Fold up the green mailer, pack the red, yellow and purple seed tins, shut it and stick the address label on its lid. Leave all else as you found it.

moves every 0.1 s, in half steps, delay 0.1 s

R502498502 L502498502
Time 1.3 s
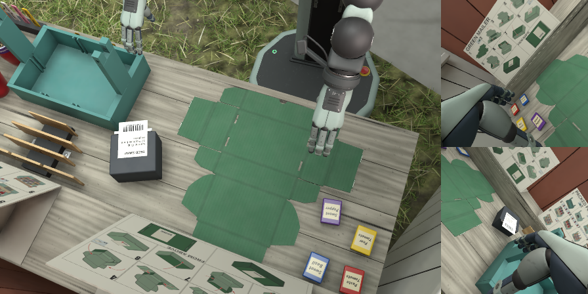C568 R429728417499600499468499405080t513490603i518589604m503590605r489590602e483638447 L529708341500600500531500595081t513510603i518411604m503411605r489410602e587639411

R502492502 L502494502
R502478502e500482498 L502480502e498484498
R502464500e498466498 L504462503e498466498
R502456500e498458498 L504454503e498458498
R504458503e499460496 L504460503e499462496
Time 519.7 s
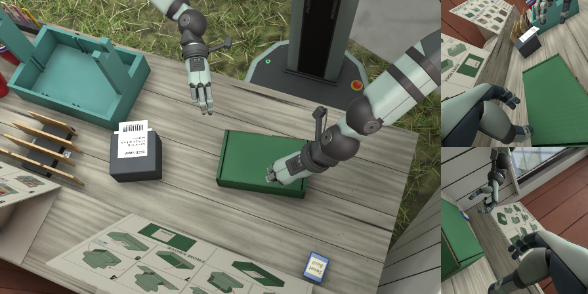C568 R464739371499575434510434425051t513497605i520562606m505558605r492534555e418680450 L513743329502599512595494531041t512488605i520434605m506434605r492466556e587658363

R420492533480532497500t500510500r500500501e490554567
R417498528482532499500t500509499e497554562
R419504527482532499500t500509499e502548545
R432510520482530497500t500509500e506550525
R445514514484528498500t500506500e511556520
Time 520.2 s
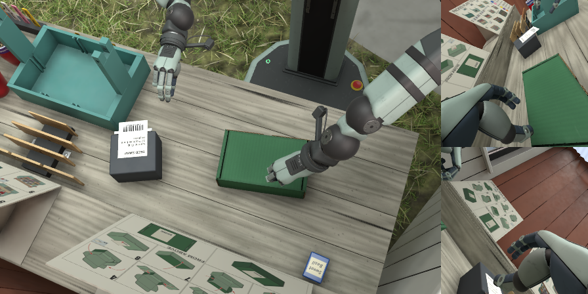C568 R441738379479563426487423438036t513510605i520559606m505559605r492534556e416693466 L513743330502599512595494530041t513487605i520434605m506434605r492466556e587658363

R452514511488520500500t500505500e510544528
R456514512496510501500t500505500e505518535
R468508509t500506499i500497499m500497499r500500499e500500526
R487502506t499501500i500499500m500501500
R498500502t500502500m500499500
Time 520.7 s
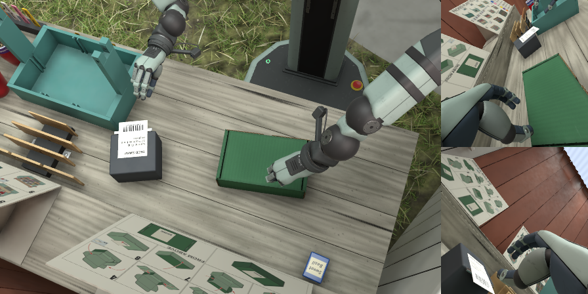C568 R427741382468557425478418447027t513518604i520559605m505558605r492534556e418701474 L513743330502599512595494530041t513487605i520434605m506434605r492466556e587658363

Ri500501500m500502500
Rt500501500m500501500
hold
Rr500500501
R506498501
hold
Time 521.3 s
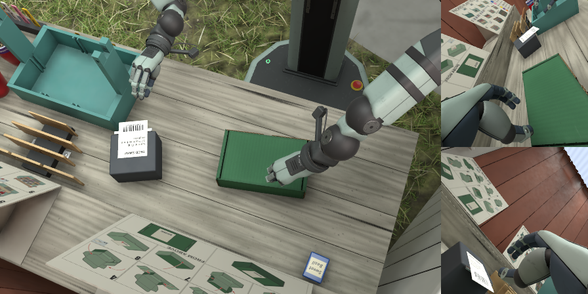C568 R427741382468558425478418447026t513520604i520558605m505559605r492534555e417700475 L513743330502599512595494530041t513487605i520434605m506434605r492466556e587658363

R504498501
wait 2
R502498500 L500498500
R498498498 L498498498 B498501500
R495498495 L494500497 B496503500
R491498495 L491498495 B494505500
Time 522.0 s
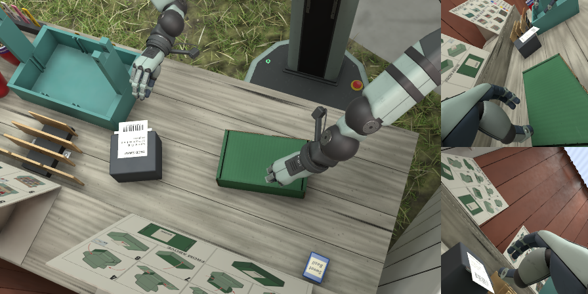C568 R427741382468558425478418447026t513520604i520558605m505559605r492534556e418700474 L513743329502599512595494530041t513487605i520434605m506434605r492466556e587658363

R489496494 L489498492 B492506500
R485496490 L485500490 B491507500
R479498489 L479498489 B490507500
R478500487 L478498487 B489508500
R478498487 L478500487 B488509500
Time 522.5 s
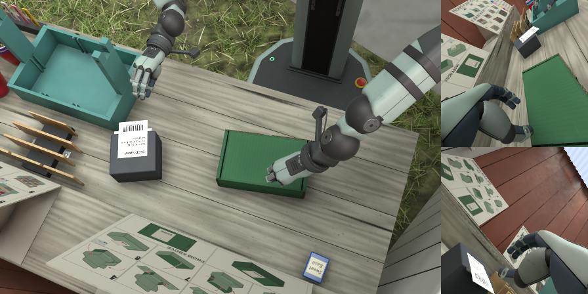C568 R427741382468557425478418447026t513520604i520558605m505559605r492534556e422699477 L513743329502599512595494530041t513487605i520434605m506434605r492466556e587660366

R478496487 L478500487 B488509500
R478496487 L480498485 B488509500
R478498487 L478498487 B488509500
R480500487 L480500487 B489508500
R484498487 L481498489 B490507500
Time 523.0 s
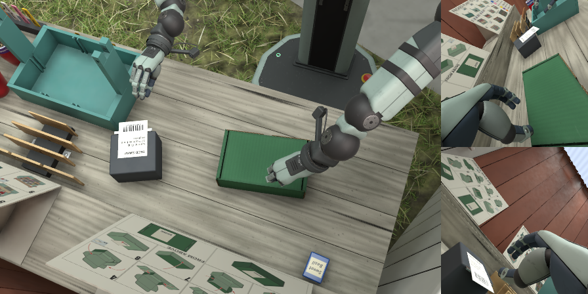C568 R427741382468557425478418447026t513520604i520558605m505559605r492534556e428697481 L513743329502599512595494530041t513487605i520434605m506434605r492466556e586663370

R485498490 L483498489 B491506500
R487498492 L489500492 B493505500
R493498495 L493498495 B495504500
R496498497 B497503500
L500500500
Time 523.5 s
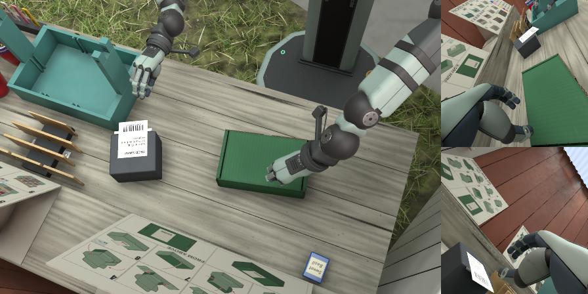C568 R427741383468557425478418447026t513520604i520558605m505559605r492534556e433697483 L513743330502599512595494530041t513487605i520434605m506434605r492466556e585666374

hold
hold
hold
hold
hold
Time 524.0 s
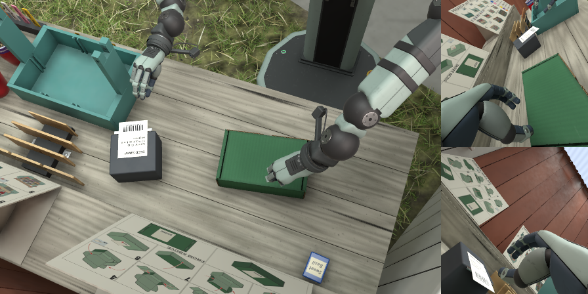C568 R427741382468558425478418447026t513520604i520558605m505559605r492534556e433697483 L513744330502599512595494530041t513487605i520434605m506434605r492466556e585666374

R502498500
hold
hold
hold
R496518497
R491540495
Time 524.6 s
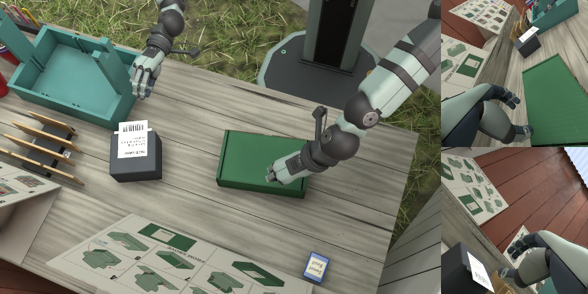C568 R427742382468557425478418447026t513520604i520558605m505559605r492534556e433697483 L513743330502599512595494530041t513487605i520434605m506434605r492466556e585666374

R489552492
R487550490
R486546484
R487538476
R487522466
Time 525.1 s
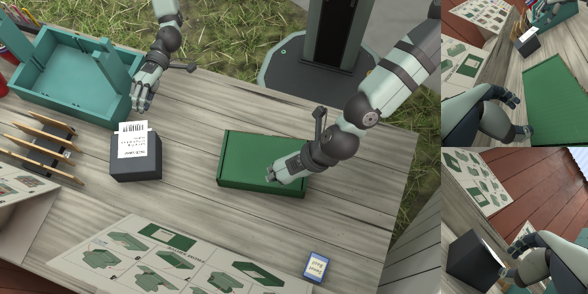C568 R423755379468557424478418447026t513520604i520558605m505559605r492534556e435704475 L513743330502599512595494530041t513487605i520434605m506434605r492466556e585666374

R488508458
R489500462500500500500
R492496473
R498496488
hold
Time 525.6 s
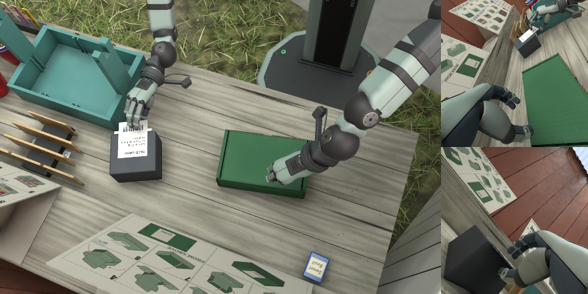C568 R420757369469557424478418447026t513520604i520558605m505559605r492534556e438707468 L513744330502599512595494530041t513487605i520434605m506434605r492466556e585666374

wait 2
Rt500501500i500499500m500499500
Rt500505500i500496500m500496500
hold
Ri500496500m500496500
Rt500504500i500496500m500496500
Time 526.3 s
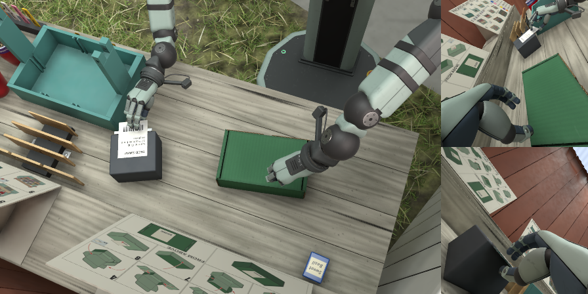C568 R420757369468557424478418447020t513523604i520556605m505556605r492534556e438707467 L513743330502599512595494530041t513487605i520434605m506434605r492466556e585666374

Rt500504500i500496500m500496500
Ri500496500m500496500
Rt500504500i500495500m500496500
Rt499504500i500495500m500496500
Rt499504500i500495500m500495500
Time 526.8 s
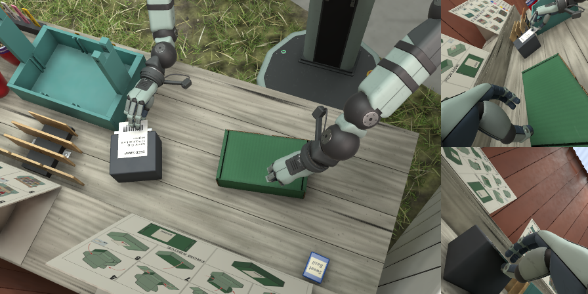C568 R420757369468557424478418447008t513529604i520549605m505550605r492534556e438707467 L513743330502599512595494530041t513487605i520434605m506434605r492466556e585666374

Rt500504500i500495500m500495500
Rt500505500i499500500m500495500
R502498500m500501500
Rt500505498i499496498m500497498r500500499
Rt501511495i499491497m499494496r500500497
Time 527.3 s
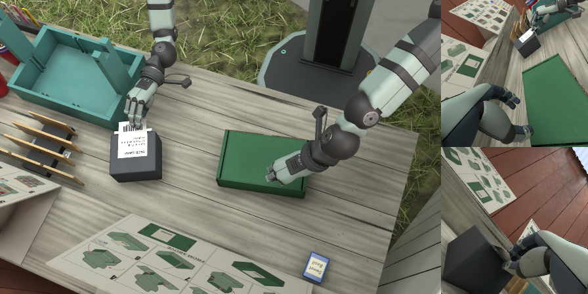C568 R420757369468557424478418447003t512532605i520548606m505547606r492534556e438707467 L513743330502599512595494530041t513487605i520434605m506434605r492466556e585666374

Rt502517492i498487495m499489494
hold
R503494505r500500498
R506486511m499489495r500500498
R511472520r500500498
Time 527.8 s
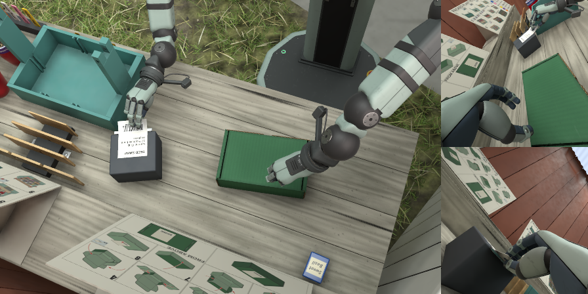C568 R420756369468557424478418447000t512536603i520544605m505546605r492534552e438707467 L513744329502599512595494530041t513487605i520434605m506434605r492466556e585666374

R518454527r500500498
R531438525i498493497m500493496r500500498e484468538
R540430520e486466540
R551428510508496497500r500501498e486456540
R561430501519492495500
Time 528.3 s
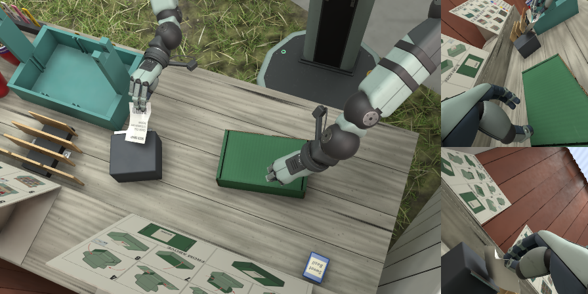C568 R427742375469558425478419446000t512537603i520542604m506543604r492534550e434699477 L513743330502599512595494530041t513487605i520434605m506434605r492466556e585666374

R570440490523488493500
R578454481525488492500r500501498
R583470472525488492500
R584480466525488492500
R584488462525488492500
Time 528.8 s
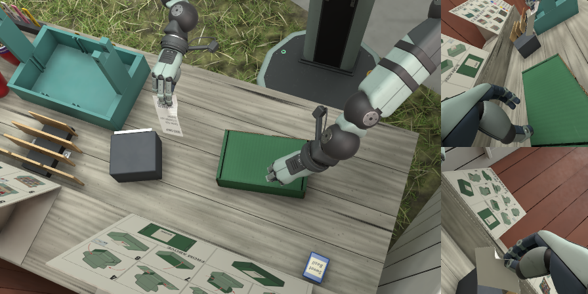C568 R447730370480576437479435427000t512537603i520542604m506543604r492536547e432688481 L513743330502599512595494530041t513487605i520434605m506434605r492466556e585666374

R582492462525488494500e506478434
R582496462525488494500e509478423
R580498463523490495500e517478414
R571502468508498503500e522492420
R564510475492508513500e527512427
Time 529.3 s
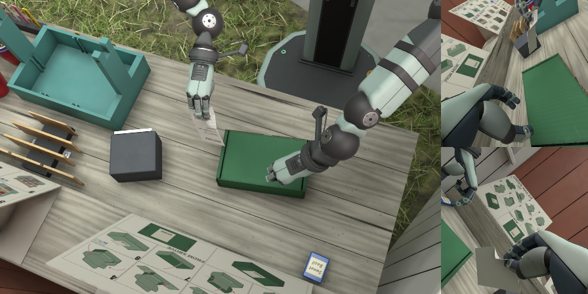C568 R469729360490587453484452414000t512537603i520542604m506543604r492536547e434681463 L513744330502599512595494530041t513487605i520434605m506434605r492466556e585666374

R568514478483512520500e534520422
R572516476481512519500
R571518474481514519500
R569518474481514519500
R562514477481514521500
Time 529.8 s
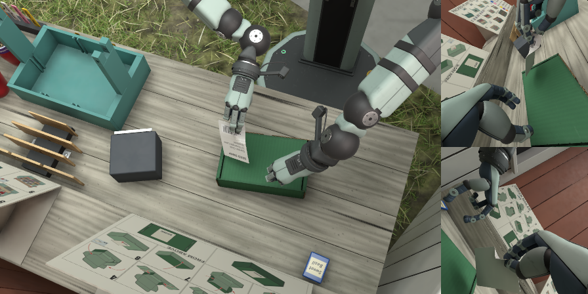C568 R486733352470576442484436424000t512537603i520542604m506543604r492536547e446681438 L513743330502599512595494530041t513487605i520434605m506434605r492466556e585666374

R557512480479514521500
R551510483479512519500
R542510488481512517500
R525506496490508511500
R510502499497502504500
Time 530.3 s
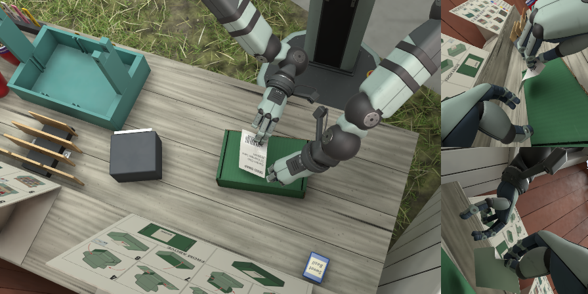C568 R499736347451558435489422439000t512537603i520542604m506543604r492536547e473677416 L513743329502599512595494530041t513487605i520434605m506434605r492466556e585666374

hold
hold
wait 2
R499498504
R497498504
hold
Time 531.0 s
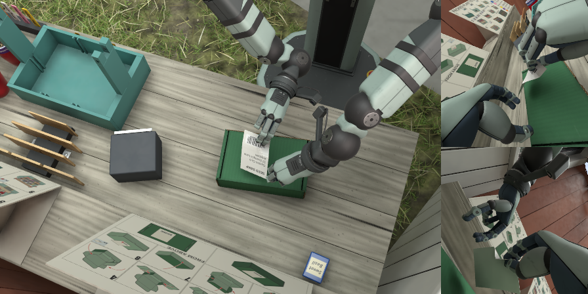C568 R500736347451557435489421439000t512537603i520542604m506543604r492536547e475678415 L513743329502599512595494530041t513487605i520434605m506434605r492466556e585666374

hold
hold
R502506500501492510500
R504514501503482519500
R506516501503478521500
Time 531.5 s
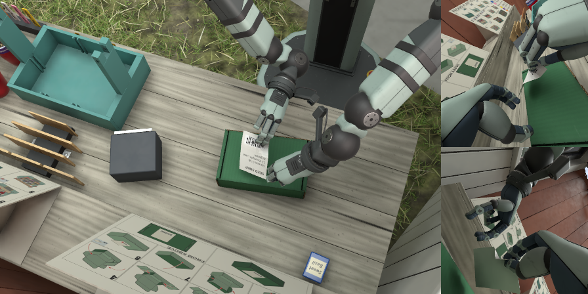C568 R499737346450555433496421438000t512537603i520542604m506543604r492536547e476677414 L513743329502599512595494530041t513487605i520434605m506434605r492466556e585666374

R506516501505478521500
R504516499505480521500
R504516499505480521500
R504516499503478523500
R504512501503480521500
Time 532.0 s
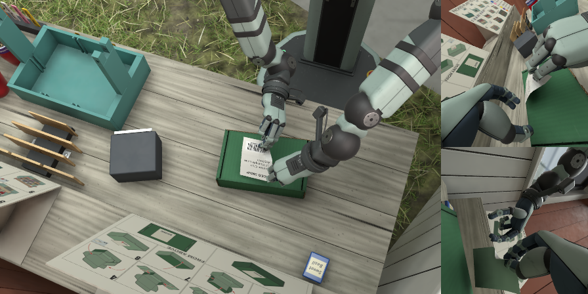C568 R501742345454548425524426437000t512537603i520542604m506543604r492536547e486671411 L513743329502599512595494530041t513487605i520434605m506434605r492466556e585666374

R502506502502488512500
R500500502
hold
hold
hold
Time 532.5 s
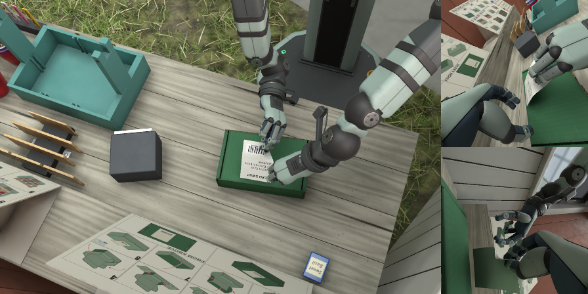C568 R501743345456546422535429439000t512537603i520542604m506543604r492536547e493669410 L513743329502599512595494530041t513487605i520434605m506434605r492466556e585666374

hold
R499510506502498502500
R499522510 L499498504
R502524514504498501500 L487500504500506500500
R502520516506498501500 L473502506500514502500
R501520518506500499500i498494498 L462506509500516502500
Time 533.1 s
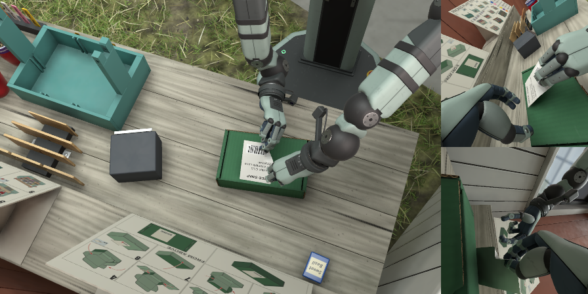C568 R501747346457547423536430438000t512537603i520542604m506543604r492536547e495671410 L512743330502599512596494529041t513487605i520434605m506434605r492466556e584667374

R501520518508500499500 L456508510500516502500
R502520516508500499500 L457512516500518502500
R502520512508500497500 L462518523500516502500
R503520510508500497500 L470522526500516502500
R504520511508500499500 L478524525500516502500
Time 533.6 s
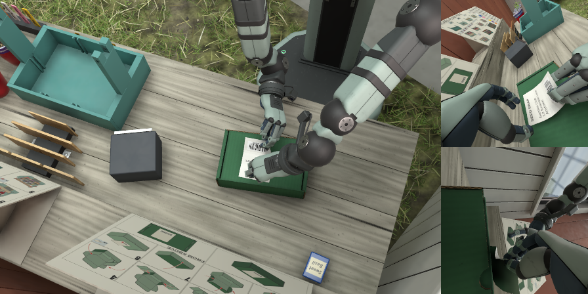C568 R502752350458552426536435433000t512537603i519543605m506543603r492536547e494673410 L501747333502599512599496513041t513487605i520434605m506434605r492466556e573675377

R503514507 L484522524502516502500
Ri498491496 L489522521502514502500
L494528513500510502500
R506508501 L501534506
L503530505
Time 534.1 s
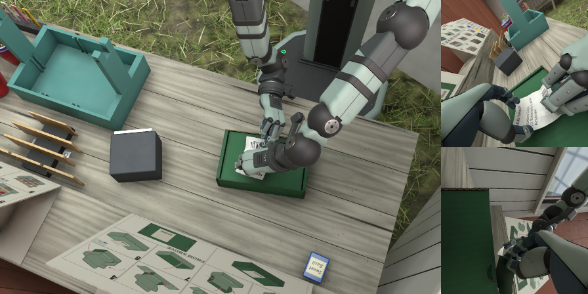C568 R501754351457554428535436431000t512537603i519544605m506542603r492536547e492674410 L496753338502599512600498500041t513487605i520434605m506434605r492466556e567684380

L504522503
L506512503t500499500
L506510503
Lm499498502
hold
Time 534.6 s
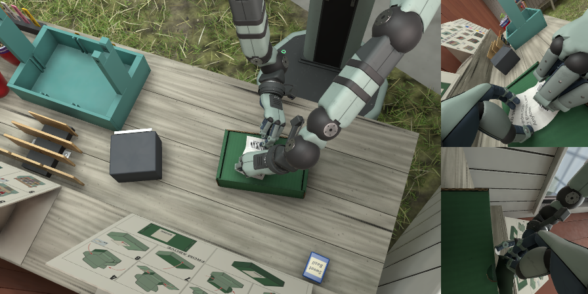C568 R501754351457554428535436431000t513537603i519544605m506542603r492536547e492674410 L496758338501599511600499499040t513488605i520434605m506435604r492466556e566688381

Rt501509496i499493497m499496498
Rt500503499i500497499m500499500 Lt500499500m499497503
R506506501t500499500i500501500m500501500
Lt500498500
R506504501t500498500i499501500m500501500 Lt500499500m499496503
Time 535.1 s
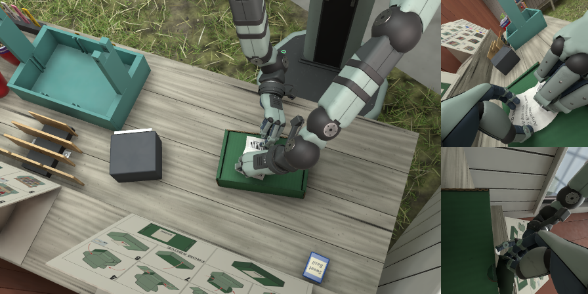C568 R501754351457554428535437431000t512537603i520545605m505543604r492536547e492674410 L496758338501599511600499499040t513487605i520434605m506436604r492466556e566688381

R506502503i499501500m500502500
R506500503t501496500i500503500m501504500 Lm499495503
R503496508t500492501i500507500m501508501r500499502
R504494517500502498500t500490501m500508501r500499504 Lt499500500m498494502
R506492525499508494500t500490501i500504500r500500505
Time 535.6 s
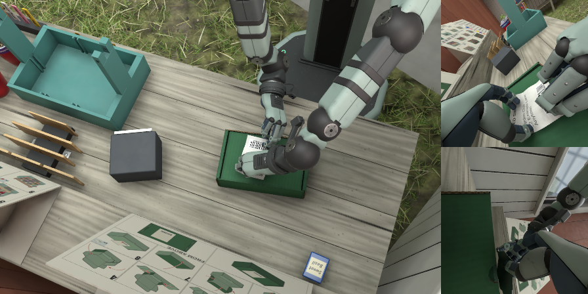C568 R502755352458555428536437431003t513532603i519549606m506547604r492536547e493674410 L496757338501599512600499499039t514487605i520434605m506436605r492466556e566688381

R508490531500514488500t500491501m499502501r500499505 Lm498495502
R504488531505516481500t500492501r500499505
R498484530510514475500 L508506501m498493503
R489478523512514473500 L505496505501494496500m498493502
R483480518512510473500t500501500r500500501 L505482509501492496500
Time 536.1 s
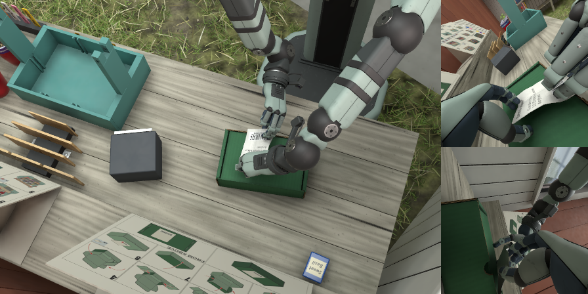C568 R502752359458563435519436426019t513521605i519553606m505552605r492534554e484673412 L496758338501599512600499499040t512487605i520434605m505435606r492466556e566688381

R464476513514498476500t500505499i500499499 L503468519500492498500
R444468512515486478500t500510498i500497499m500497499r500500499e443436542 L506458529500494500500m501502499
R427460514517480478500t501511498i500496499m500496499r500500497e445418555 L510464542500494500500m502505498
R417456514518480476500 L511480548
R413456516518480476500t501506498i500497499m500498499 L509498546500496500500
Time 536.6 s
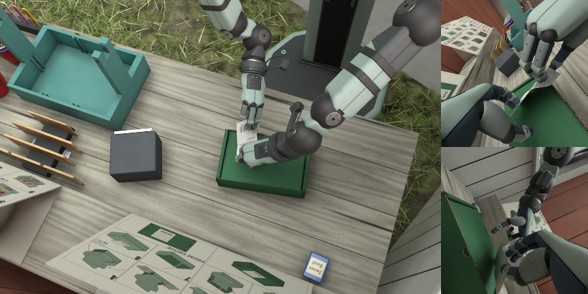C568 R490746362477580444509445417010t513527603i519550605m505550605r492534554e467659423 L497751344502599512600497506042t512487605i520434605m504431606r492466556e573673377

R415460514518478476500t500501500i500500499m500501500r500500498 L508516540500496498500
R428466510518478476500t499498500i500499500m500500501r500500498 L506528527
R444472508517480478500t499497501i500500501 L506534515500498500500
R471484506512488488500r500501499 L505532507
R493494503 L504526503
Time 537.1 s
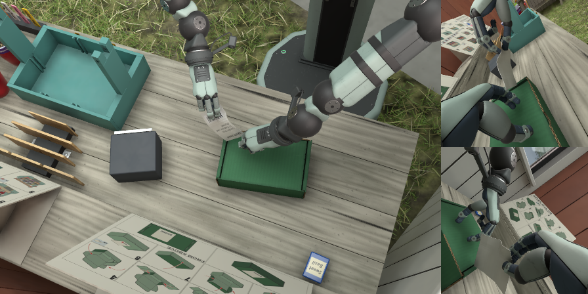C568 R470736366505590457515456411006t513530603i519549604m505549605r492534551e455645441 L498755352502599512600497508040t512487605i520434605m505434605r492466556e576671376

Ri500499500 L504514503
Rt500499501r500500501 L504506503
Rr500500502
Rt500499501
Rt500499500i500501500r500500502
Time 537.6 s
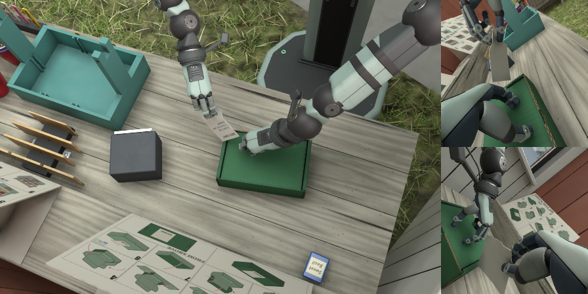C568 R469735366507591459516458411007t513528604i519548605m505549605r492535551e454644442 L498758352501599512600498509040t512487605i520434605m506435605r492466556e576673376

R502498500
Rm500501500
Rt500499500r500499501 Lm499499502
hold
hold
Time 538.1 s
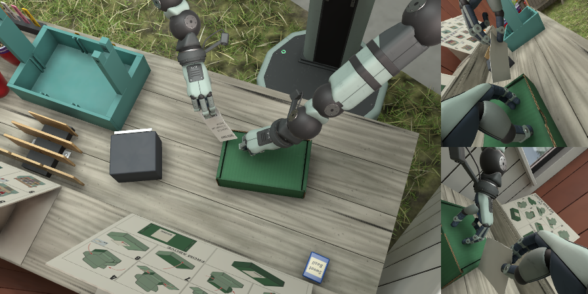C568 R469735366507591459516458411009t512527604i519549605m505549605r492534553e454644442 L498758352501599512600498509040t512487605i520434605m505435604r492466556e576673376

R504498499r500500501 Lm500498502
Lm500498501
R502500500
Lm500497501
L508492501500502498500
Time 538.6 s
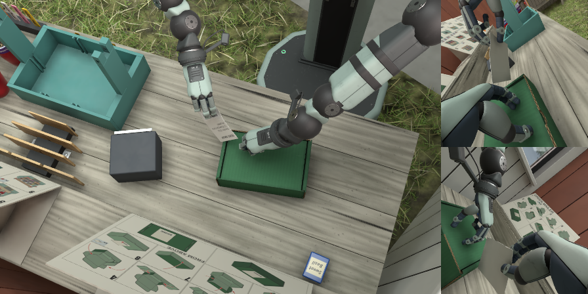C568 R469735366507591458516458411009t512527604i519549605m505550605r492534554e455644442 L498758352501599512600498509040t512487605i520434605m505435605r492466556e576673376

L514468498500504498500e515484496
L522444489500504500500
L531436478502504500500m500501499
R508490501 L538444463500504500500
R514476498 L540460445500506500500
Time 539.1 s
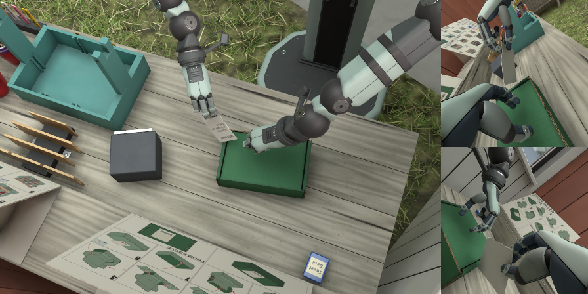C568 R469735366507591459516458411009t512527604i519549605m505550605r492534554e454644442 L502749350502599512600497506041t512487605i520434605m505433606r492466556e581667375

R525468494497502508500 L544476436m500501500
R534468489493506519500 L544484434500504502500
R541476486490510525500 L541488439500506502500
R545486484488510527500 L536490449500506500500
R545496482488510527500 L523494467
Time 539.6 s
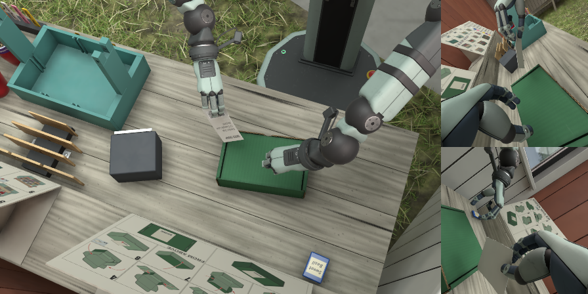C568 R474729363498589455517456412009t512527604i519549605m505550605r492534554e462637440 L512742335502599512600498502040t512487605i520434605m505434605r492466556e584668374

R543502482490510527500 L510496487
R543506482490510527500
R545508480490508527500
R545512480490508527500
R543514480488510527500e500564458 L502500502
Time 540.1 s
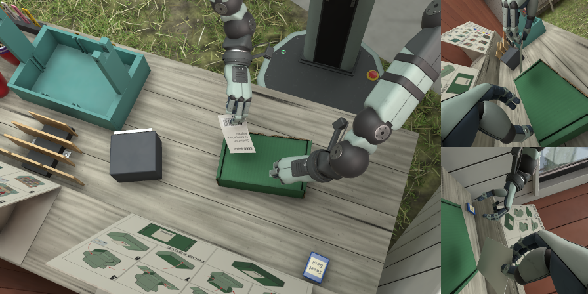C568 R486729357470579447521451415009t512527604i519549605m505550605r492534555e478637429 L516741328502599512600498499040t512487605i520434605m505435605r492466556e583670374

R539516480488510527500
R533520479488510527500
R531526480488510529500
R531530484490510529500
R526532490493508523500
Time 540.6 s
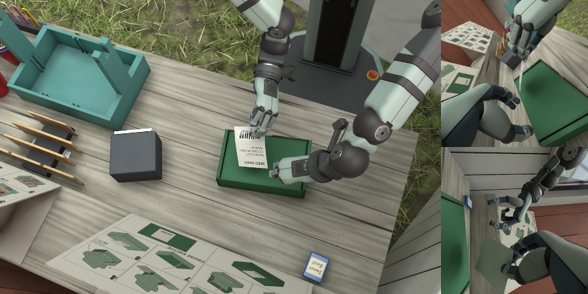C568 R497734351448563443526448419009t512527604i519549605m505550605r492534555e475663417 L516741328502599512600498500040t512487605i520434605m505435605r492466556e583671374

R522532491494504513500
R517522494497502506500
hold
hold
R501498504
